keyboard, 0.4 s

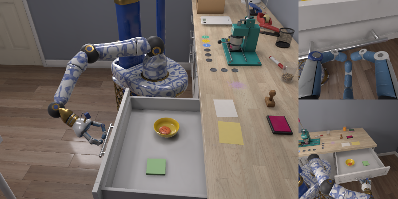R -235 817 802, 81 50 -31, -55 43 -72, 12, tips 0 -13 131, 13 8 132, -12 7 132. Camera 837, -2 59 80, 100 4 0

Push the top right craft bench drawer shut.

> d82 s10 z2 thumb 0 -1 2
